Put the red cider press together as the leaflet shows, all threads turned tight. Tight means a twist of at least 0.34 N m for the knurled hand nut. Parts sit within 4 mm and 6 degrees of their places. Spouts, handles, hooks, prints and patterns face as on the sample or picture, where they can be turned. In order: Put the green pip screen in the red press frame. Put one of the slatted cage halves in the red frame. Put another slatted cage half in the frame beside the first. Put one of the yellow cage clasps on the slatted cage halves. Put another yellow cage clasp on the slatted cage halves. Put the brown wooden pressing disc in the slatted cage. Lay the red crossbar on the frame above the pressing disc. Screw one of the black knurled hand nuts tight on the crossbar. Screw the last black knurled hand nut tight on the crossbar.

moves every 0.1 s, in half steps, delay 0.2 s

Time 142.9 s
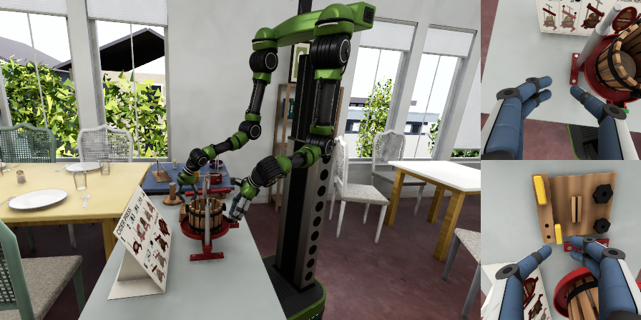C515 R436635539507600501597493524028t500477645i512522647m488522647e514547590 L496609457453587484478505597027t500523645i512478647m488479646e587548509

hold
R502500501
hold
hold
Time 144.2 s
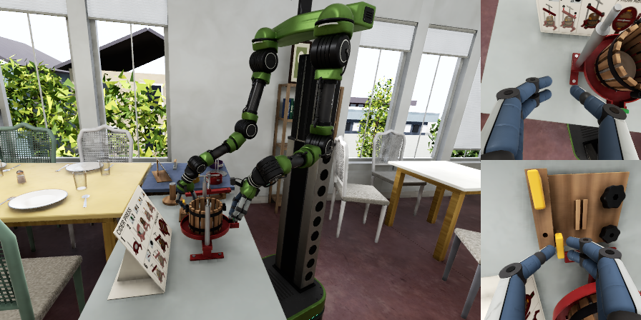C515 R435645540509600502597490524019t500481645i512518646m488518646e508545586 L496609457453587484478505597027t500523645i512478647m488479646e587548509

hold
hold
Rt500505500i500495500m500496500
hold
Rt500505500m500496500
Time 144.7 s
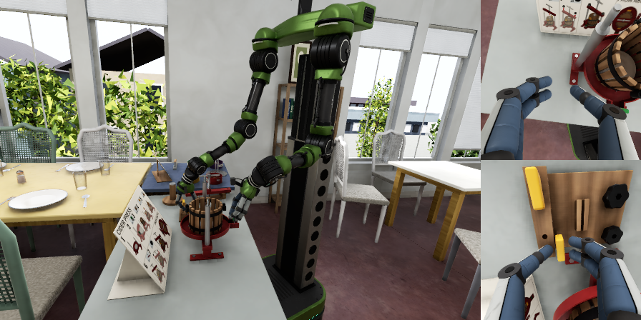C515 R435647540509600502597490524023t500479646i512520646m488519646e507545586 L496609457453587484478505597027t500523645i512478647m488479646e587548509

Rt500505500i500495500m500496500
Rt500505500i500495500m500496500
Rt500505500m500496500
Rt500501500i500498500m500495500
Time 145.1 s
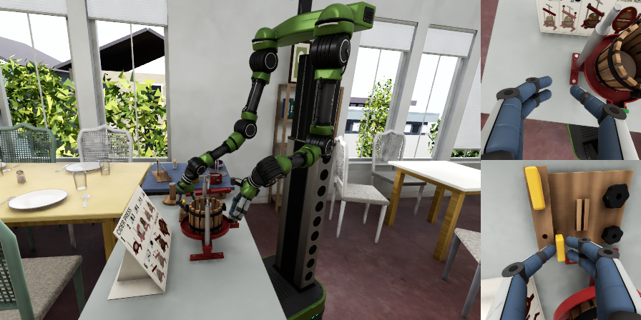C515 R435647540509600502597490524013t500485646i512515646m488515646e507545586 L496609457453587484478505597027t500523645i512478647m488479646e587548509

Rt500503498i500498499m500498499
Rt500507497i500495498m500496498
Rt500511495i500493497m500494497
R502494501i500493497
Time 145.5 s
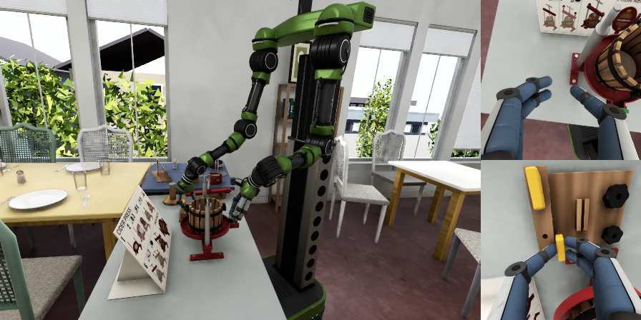C515 R435646540509600502597490524009t500486646i512513647m488513647e507545586 L496609457453587484478505597027t500523645i512478647m488479646e587548509

R502484501i500492497
R502468501m500493497
R502452501
R502442501
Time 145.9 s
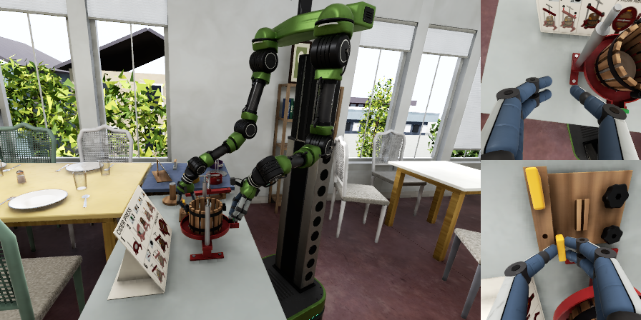C515 R435646540509600502597491524007t500488645i512512646m488513646e508545586 L496609457453587484478505597027t500523645i512478647m488479646e587548509

R500440500
R502454501
R500470500
hold
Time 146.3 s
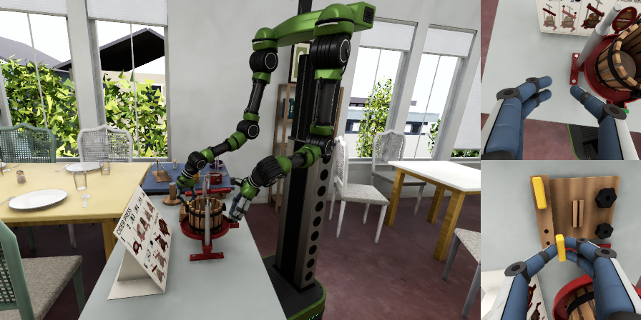C515 R435638540509600502597491523007t500488645i512512646m488513646e511546589 L496609457453587484478505597027t500523645i512478647m488479646e587548509

hold
hold
hold
R505486486498502503500
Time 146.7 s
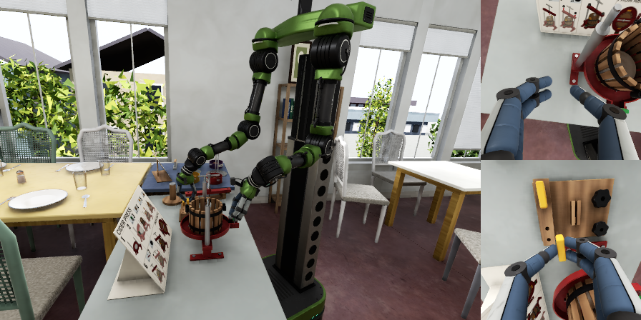C515 R435634539509600502597491524007t500488645i512512646m488513646e512546590 L496609457453587484478505597027t500523645i512478647m488479646e587548509

R508470471494502508500
R509448446491502515500
R511432427488502519500
R512420410485502519500
R514414404488504516500
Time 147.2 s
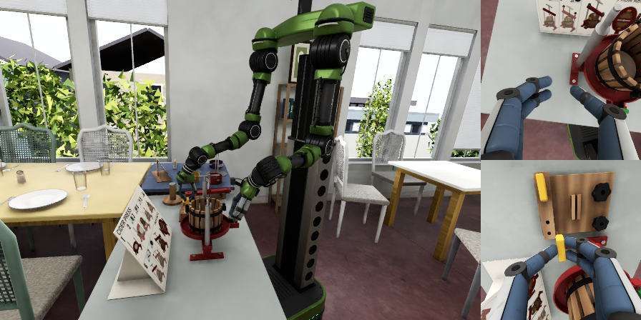C515 R436630534504600499597496523007t500488645i512512646m488513646e515547590 L496609457453587484478506597027t500523645i512478647m488479646e587548509

R513412401
R511410397495504504500
R513412396501504496500
R517418394505502491500
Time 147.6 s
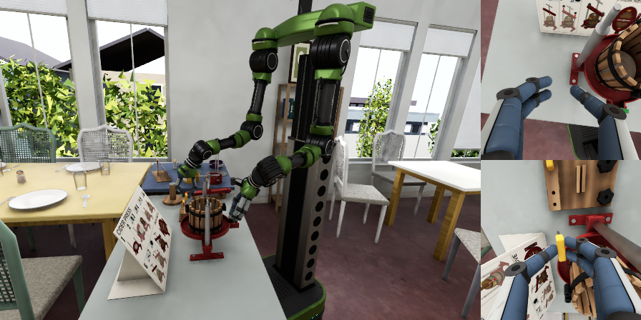C515 R437618521496600494598505521007t500488645i512512646m488513646e516547589 L496609457453587484478505597027t500523645i512478647m488479646e587548509

R524432394509502485500
R530448399513502480500
R531474418513500480500
R528494438511500483500
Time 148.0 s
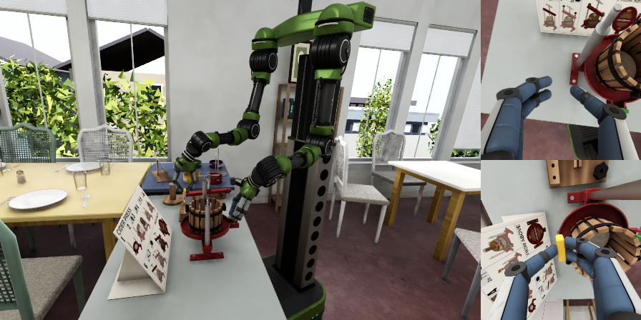C515 R439605504500600495598501520007t500488645i512512646m488513646e510544578 L496609457453587484478506597027t500523645i512478647m488479646e587548509

R520510465
R511512483
R505510496
hold
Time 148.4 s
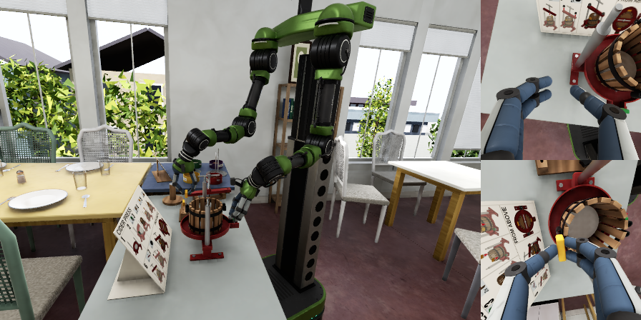C515 R444603492509600502598491519007t500488645i512512646m488513646e504539567 L496609457453587484478505597027t500523645i512478647m488479646e587548509

Rt500508497
hold
hold
R499502502500498497500
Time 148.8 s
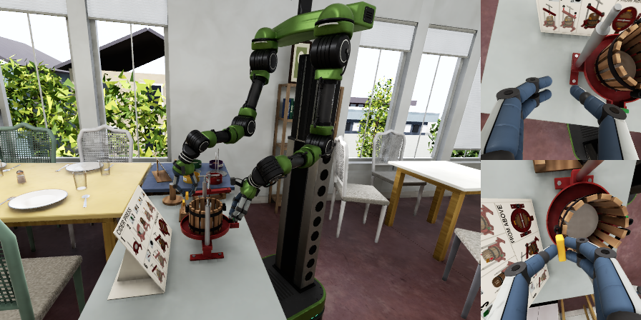C515 R444605492510599502598490519007t500488645i512512646m488513646e504538566 L496609457453587484478505597027t500523645i512478647m488479646e587548509

R499506502
R500510503500498497500
R500512503
R500512503
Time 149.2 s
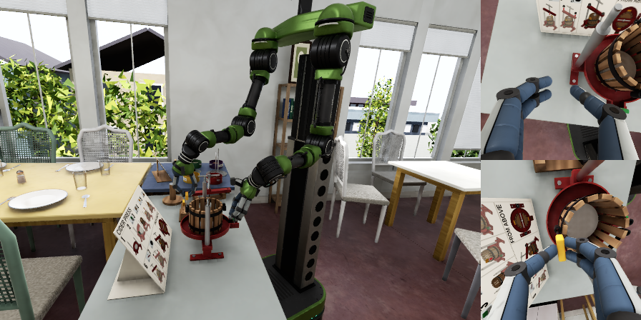C515 R444605492511599502597489520007t500488645i512512646m488513646e504538565 L496609457453587484478505597027t500523645i512478647m488479646e587548509

R502512501
R502510501
R502508501
R502506501
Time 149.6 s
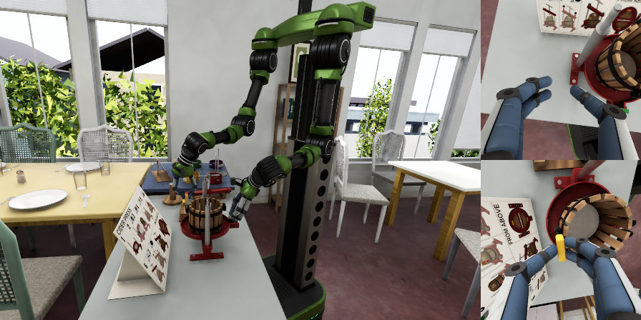C515 R444607492512599502597488520007t500488645i512512646m488513646e503538565 L496609457453587484478505597027t500523645i512478647m488479646e587548509

hold
hold
hold
hold
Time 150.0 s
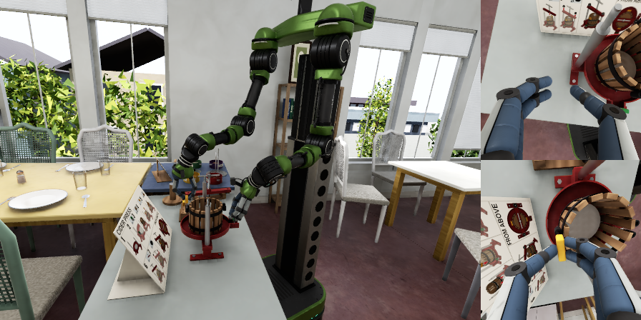C515 R444609492512599502597488520007t500488645i512512646m488513646e503538565 L496609457453587484478505597027t500523645i512478647m488479646e587548509

R502506504
R502514504
R502522504
R502526501
R502522501
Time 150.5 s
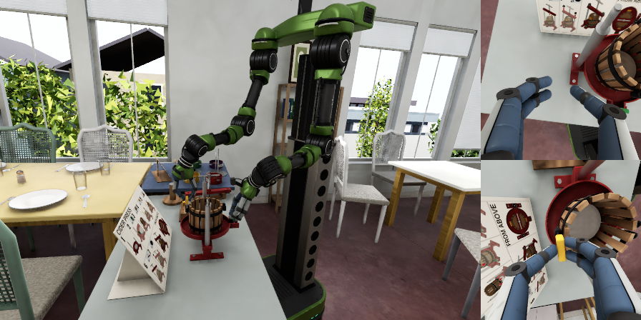C515 R444610492512599502597488520007t500488645i512512646m488513646e503538565 L496609457453587484478505597027t500523645i512478647m488479646e587548509

R502518501
R502510501
hold
hold
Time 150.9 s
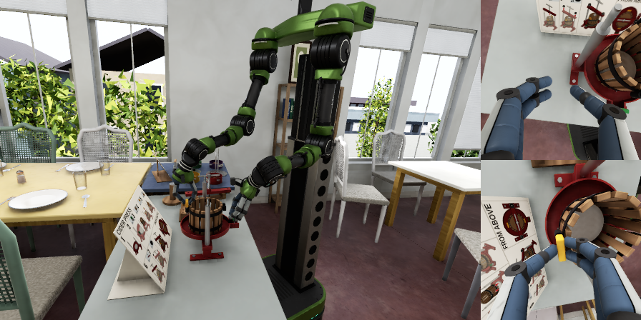C515 R444614492512599502597488520007t500488645i512512646m488513646e502537564 L496609457453587484478505597027t500523645i512478647m488479646e587548509

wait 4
R502496504
hold
hold
R500498503
hold
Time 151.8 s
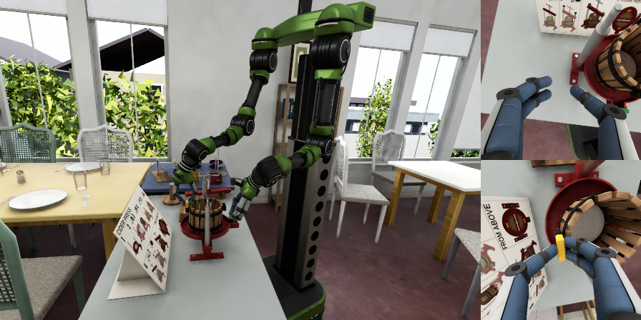C515 R444614492512599502597488520007t500488645i512512646m488513646e503537564 L496609457453587484478505597027t500523645i512478647m488479646e587548509

hold
Rt500504499i500496499m500497499
Rt500501500i500499500m500499500
Rt500499500i500502500m500502500
Rt500497500i500503500m500503500
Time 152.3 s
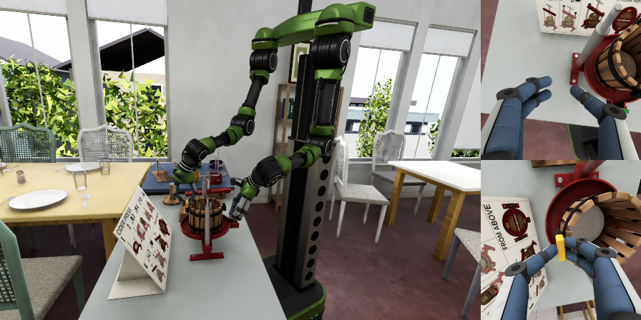C515 R444614492512599502597488520008t500487645i512513647m488513646e503537564 L496609457453587484478505597027t500523645i512478647m488479646e587548509

Rt500496500i500504500m500504500
Rt500493500i500506500m500506500
Rm500504500
hold
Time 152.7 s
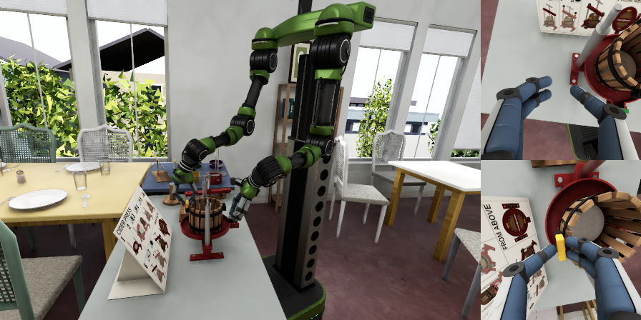C515 R444614492512599502597488520015t500484646i512516647m488516646e503537564 L496609457453587484478505597027t500523645i512478647m488479646e587548509

hold
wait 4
R502496501
R502488501
R502472501
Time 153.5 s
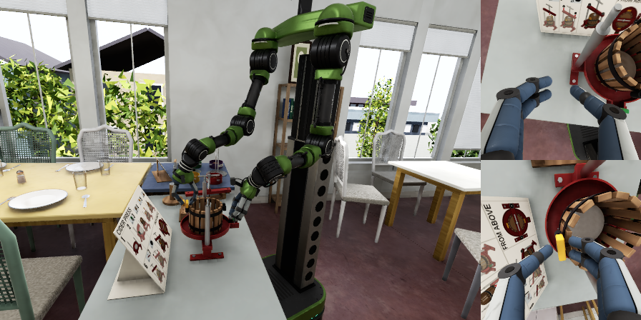C515 R444614492512599502597488520023t500479646i512520647m488519646e503537564 L496609457453587484478505597027t500523645i512478647m488479646e587548509

R500460510498500503500
R496454528494500508500
R491470557489498517500
R485494587483498525500
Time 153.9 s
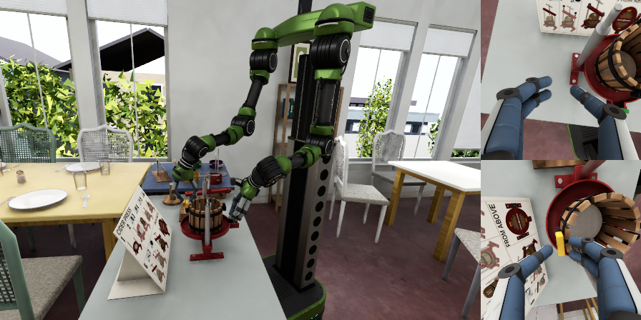C515 R444609493510599501597490520023t500479646i512520647m488519646e504539567 L496609457453587485478505597027t500523645i512478647m488479646e587548509

R479522612481498531500
R473540629481498534500
R470552634487498530500
R467558634492498524500
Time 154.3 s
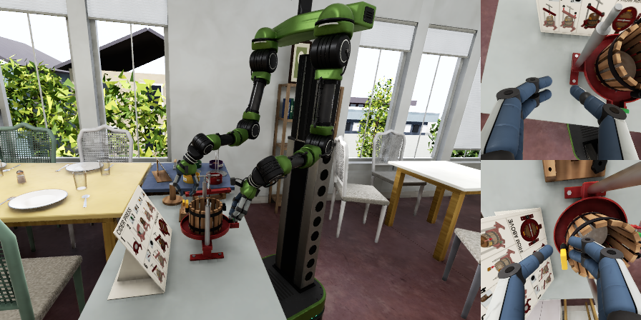C515 R441610505498600493598504521023t500479646i512520647m488519646e511544579 L496609457453587485478505597027t500523645i512478647m488479646e587548509

R464560631502498514500
R465562630509498505500
R463560629519500495500
R463562629527500485500
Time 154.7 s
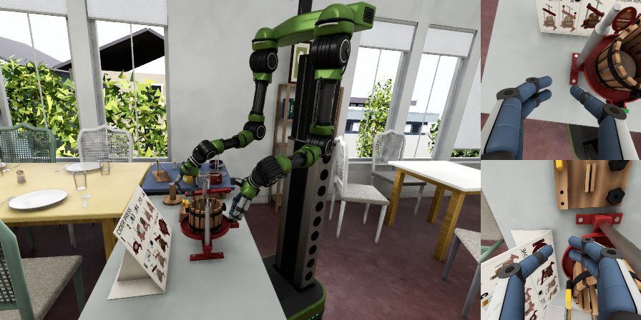C515 R435619526486598489596516522023t500479646i512520647m488519646e520548594 L496609457453587484478505597027t500523645i512478647m488479646e587548509

R463560623532500479500
R464562614534500473500
R472558592530500475500
R481548564523500480500
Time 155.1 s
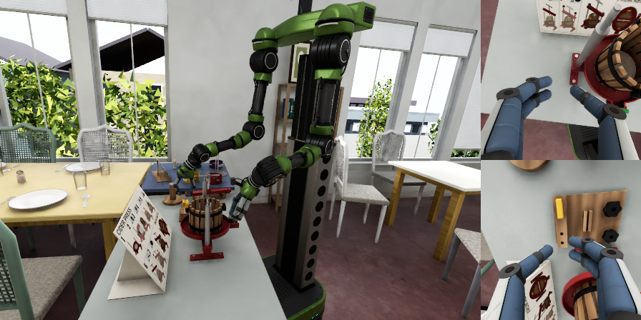C515 R428630549496600505597503524023t500479646i512520647m488519646e517547594 L496609457453587484478505597027t500523645i512478647m488479646e587548509

R491534538
hold
R501508508
hold
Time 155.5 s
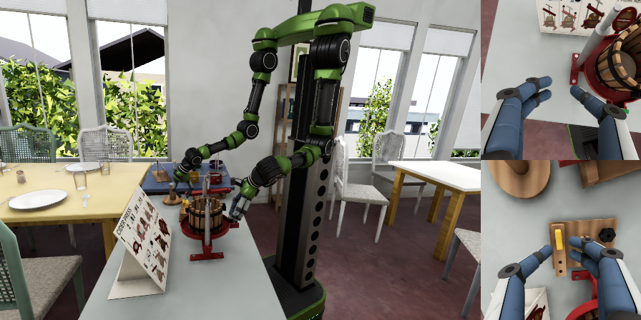C515 R426637557505599515597492524023t500479646i512520647m488519646e511546591 L496609457453587484478505597027t500523645i512478647m488479646e587548509

hold
hold
hold
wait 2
R501498498
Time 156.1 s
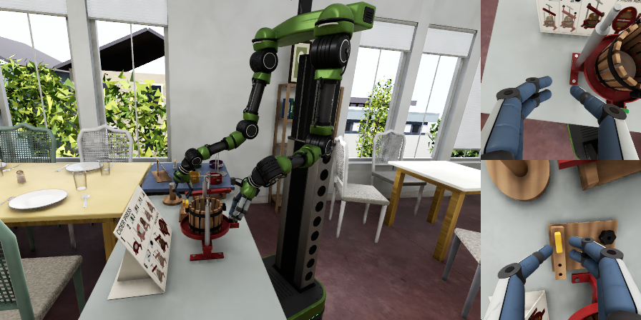C515 R426637558505599515597492524023t500479646i512520647m488519646e510546591 L496609457453587484478505597027t500523645i512478647m488479646e587548509

hold
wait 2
R502510501501500498500
R500524500
R500538500
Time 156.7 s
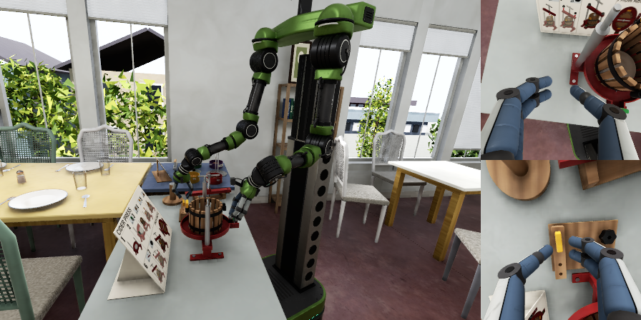C515 R426637557505599515597492524023t500479646i512520647m488519646e510546591 L496609457453587484478505597027t500523645i512478647m488479646e587548509

R500544500500502497500
R502540501
R502530501
R502518501500500500500
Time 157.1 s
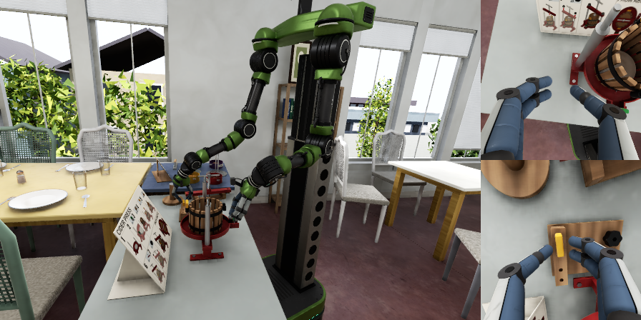C515 R426643557506599516597490523023t500479646i512520647m488519646e507545589 L496609457453587484478505597027t500523645i512478647m488479646e587548509

hold
hold
hold
hold
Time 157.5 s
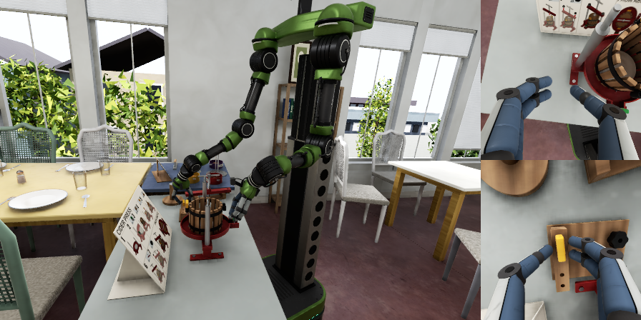C515 R425646557506599516597490523023t500479646i512520647m488519646e504544588 L496609457453587484478506597027t500523645i512478647m488479646e587548509

Rt500505500i500495500m500496500
hold
Rt500505500i500495500m500496500
Rt500505500i500494500m500496500
Rt500505500i500494500m500496500
Rt500505500i500494500m500496500
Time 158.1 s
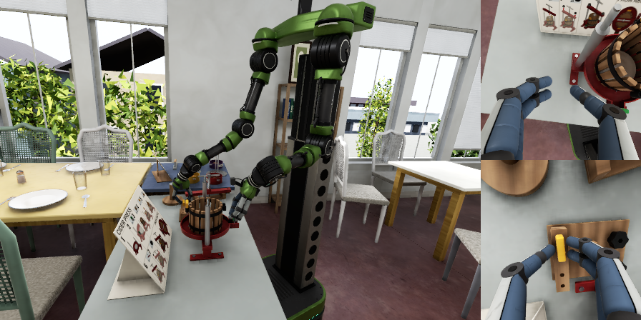C515 R425646557506599516597490523014t500484646i512515647m488516646e504544588 L496609457453587484478505597027t500523645i512478647m488479646e587548509

Rt500501500i500499500m500495500
Rt500503498i500497498m500498499
Rt500507497i500494497m500496498
Rt500511495i500491496m500494497
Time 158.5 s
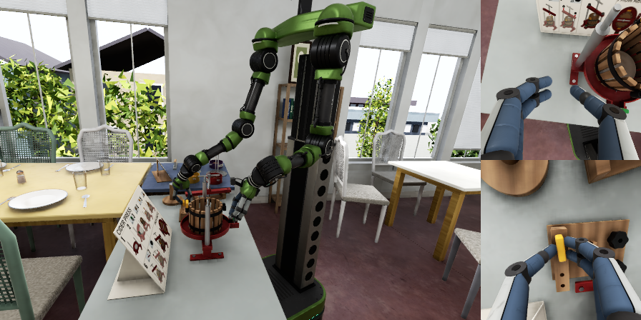C515 R425646557506599516597490523009t500486646i512512648m488513647e504544588 L496609457453587484478505597027t500523645i512478647m488479646e587548509

R502492501i500492497
R502484501
R502468501
R502452501
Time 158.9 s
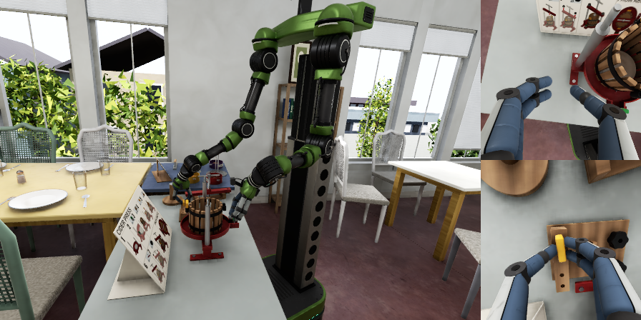C515 R426646557506599516597490523007t500488645i512512647m488513646e504544588 L496609457453587484478505597027t500523645i512478647m488479646e587548509

R502440501
R502442501
R502452501
hold
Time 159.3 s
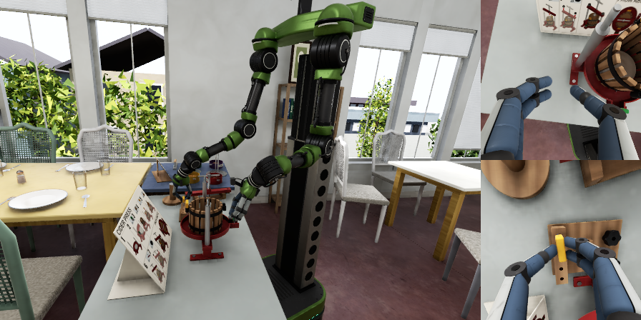C515 R426639557506599516597490523007t500488645i512512647m488513646e509546590 L496609457453587484478505597027t500523645i512478647m488479646e587548509

hold
hold
hold
hold
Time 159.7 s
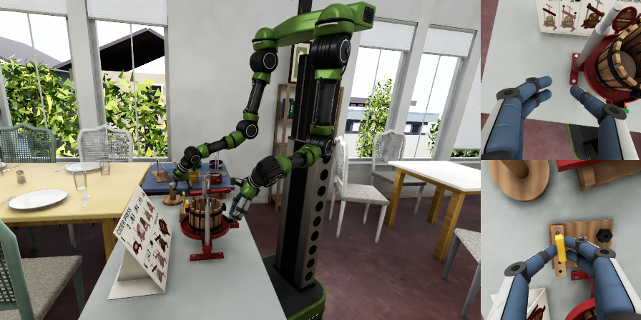C515 R426635557506599516597490523007t500488645i512512647m488513646e510546591 L496609457453587484478505597027t500523645i512478647m488479646e587548509

R518488493496500505500
R541478486490500510500
R571464477482500517500
R596452468477500520500
R611444462474500523500
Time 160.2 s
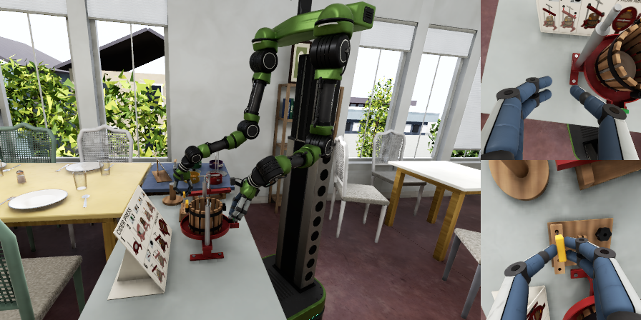C515 R427633556505599514597492523007t500488645i512512647m488513646e513547592 L496609457453587484478505597027t500523645i512478647m488479646e587548509

R619438458474500523500
R620438456475500519500
R620438454479500514500
R618438452483502509500
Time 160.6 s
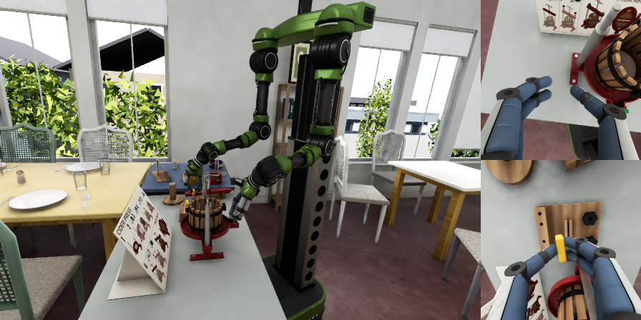C515 R443625550492600502597507523007t500488645i512512647m488513646e531548603 L496609457453587484478505597027t500523645i512478647m488479646e587548509

R615438447486502505500
R608438439492504501500
R599440428495504496500
R586444409502504491500
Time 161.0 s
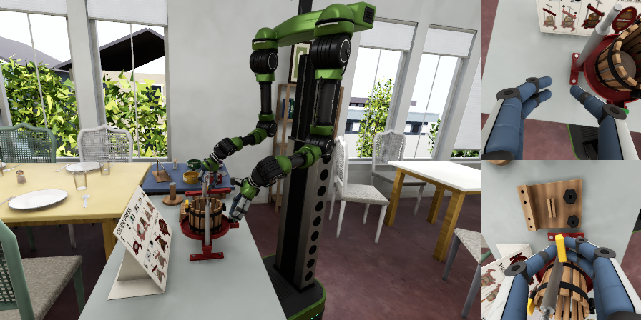C515 R464614541485599491596516521007t500488645i512512647m488513646e540545619 L496609457453587484478505597027t500523645i512478647m488479646e587548509

R572448394509504485500
R559452381518504481500
R551458372524504476500
R542468371530504475500
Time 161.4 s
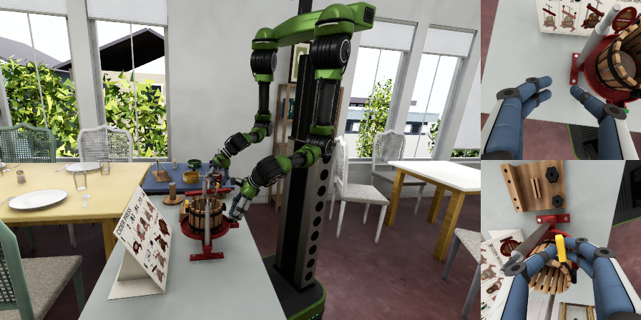C515 R476606530488599491597513519007t500488645i512512647m488513646e534546616 L496609457453587484478506597027t500523645i512478647m488479646e587548509

R533480373530504475500t500508497m500493497
R524496394527502478500
R517510419521502483500
R508518453513500490500
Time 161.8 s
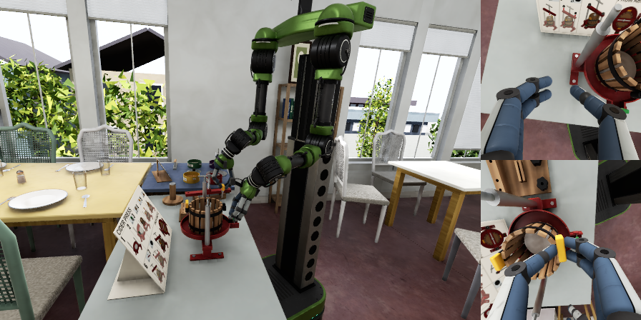C515 R484601507502600508598497517007t500488645i512512647m488513646e523547586 L496609457453587484478505597027t500523645i512478647m488479646e587548509

R504518478
hold
hold
R500502503
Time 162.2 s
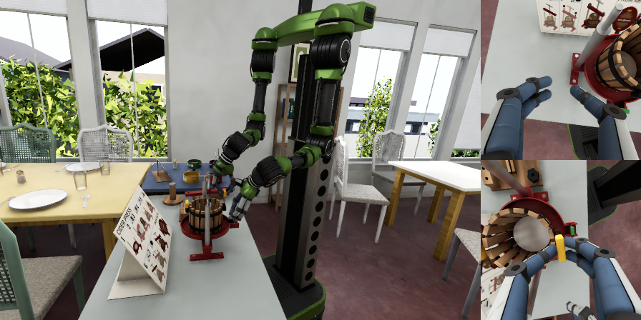C515 R485604499508598516598489517007t500488645i512512647m488513646e521545577 L496609457453587484478505597027t500523645i512478647m488479646e587548509

hold
hold
hold
hold
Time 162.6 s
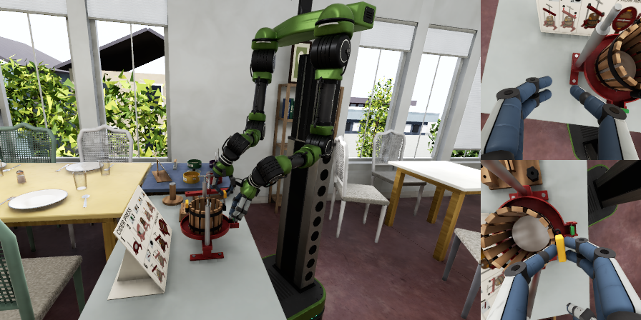C515 R485605499508598515598489517007t500488645i512512647m488513646e521545577 L496609457453587484478505597027t500523645i512478647m488479646e587548509

hold
hold
R502498504
hold
hold
R500498503
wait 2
R500502503500502500500
R501508506499504502500
R501510506
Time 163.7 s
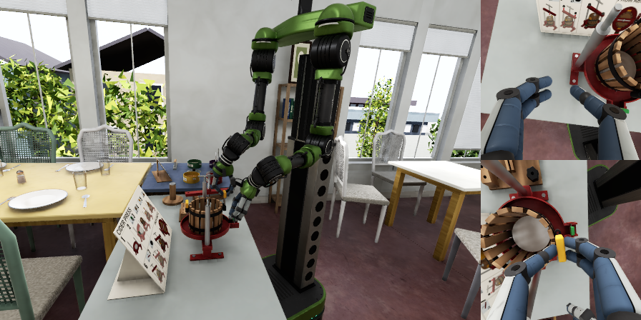C515 R485605499508598515598489517007t500488645i512512647m488513646e521545577 L496609457453587484478505597027t500523645i512478647m488479646e587548509

R502512504
R500512503
R502512501
R500512503
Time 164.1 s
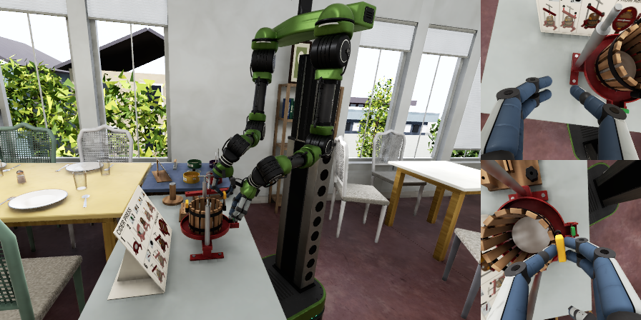C515 R485607500508599515598490515007t500488645i512512647m488513646e521545577 L496609457453587484478505597027t500523645i512478647m488479646e587548509

R500510503
hold
hold
R502500501
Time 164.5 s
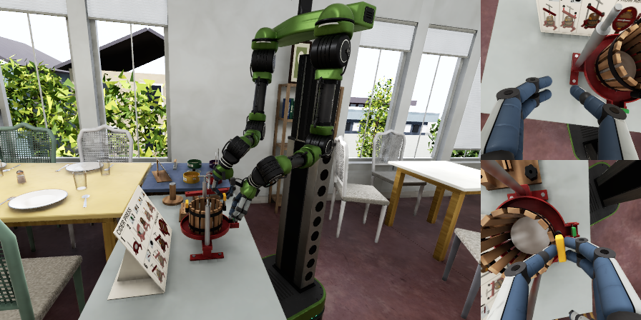C515 R485608500508599515598490515007t500488645i512512647m488513646e521545577 L496609457453587484478505597027t500523645i512478647m488479646e587548509

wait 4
R500506503
R502514504
R502524504
R502528501
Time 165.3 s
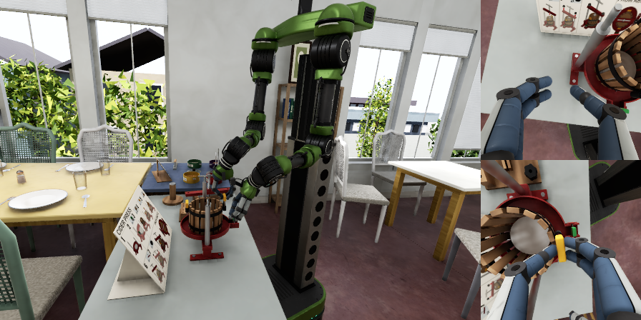C515 R485609500508599515598490515007t500488645i512512647m488513646e521545577 L496609457453587484478505597027t500523645i512478647m488479646e587548509

R502524501
R502518501
R502510501
hold
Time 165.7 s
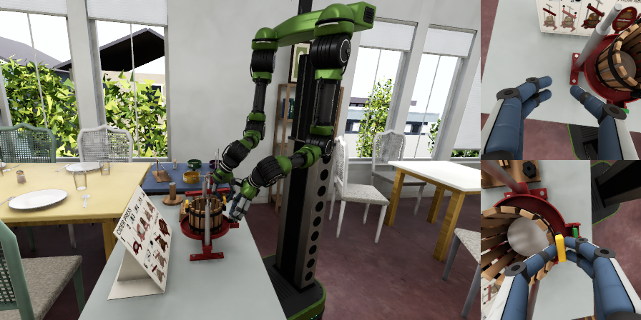C515 R485613500508599515598490515007t500488645i512512647m488513646e521545577 L496609457453587484478505597027t500523645i512478647m488479646e587548509

hold
hold
Rt500504499i500496499m500496499
Rt500501500i500499500m500499500
Rt500498500i500501500m500502500
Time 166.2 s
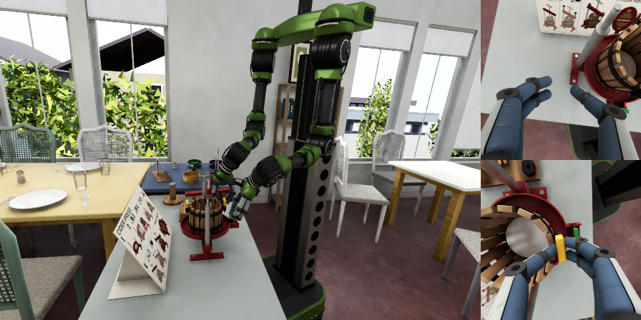C515 R485614499508599515598490515007t500488645i512512647m488513646e521545576 L496609457453587484478505597027t500523645i512478647m488479646e587548509

Rt500497500i500503500m500503500
Rt500495500i500504500m500504500
Rt500490500i500509499m500508499
Rt500479500i500516499m500515500
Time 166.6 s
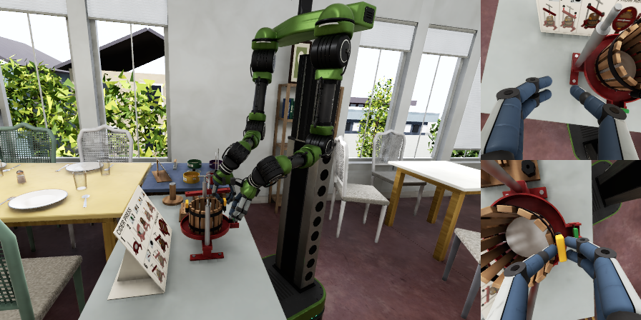C515 R485614500508599515598490515011t500486645i512514647m488515646e521545576 L496609457453587484478505597027t500523645i512478647m488479646e587548509

Rt500472500i500519500m500518500
Rt500480500i500514500
Rt500493500m500508500
Rt500502501
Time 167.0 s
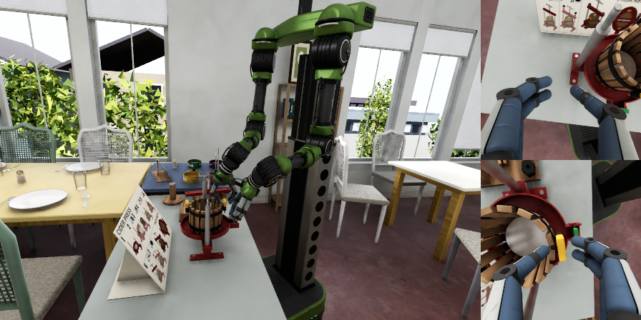C515 R485615500508599515598490515048t500465645i512530647m488530646e521545576 L496609457453587484478505597027t500523645i512478647m488479646e587548509

hold
hold
Rt500501500
hold
